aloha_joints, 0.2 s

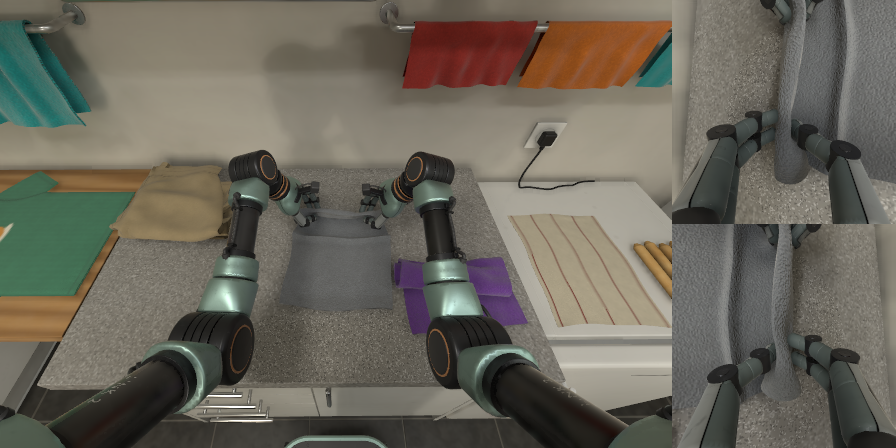R joints 32 -8 77 17 -89 2, 646 -82 193, 30 42 -86, 94 0 33, 8, tips 0 -12 146, 12 12 147, -12 14 147. L joints 34 -11 74 15 -88 2, 652 60 194, 30 -42 -85, -94 1 -34, 9, tips 0 12 146, 12 -13 146, -12 -14 147. Torso joints 781. Base. Head 0 50. Camera 131 0 778, 64 0 -77, 0 -100 0
[0.589, -0.184, 1.299, 0.258, -1.529, 0.029, 0.07, 0.000, 0.012, 0.146, 0.012, -0.013, 0.146, -0.012, -0.014, 0.147, 0.566, -0.138, 1.345, 0.294, -1.562, 0.028, 0.06, 0.000, -0.012, 0.146, 0.012, 0.012, 0.147, -0.012, 0.014, 0.147, 0.781, 0.000, 0.000, 0.000, -0.002, 0.878]

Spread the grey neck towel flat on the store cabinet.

[0.501, -0.183, 1.408, 0.286, -1.439, -0.040, 0.05, 0.000, 0.010, 0.145, 0.012, -0.012, 0.146, -0.012, -0.013, 0.146, 0.472, -0.135, 1.462, 0.321, -1.464, -0.037, 0.04, 0.000, -0.011, 0.145, 0.012, 0.010, 0.146, -0.012, 0.013, 0.146, 0.781, 0.000, 0.000, 0.000, -0.002, 0.876]
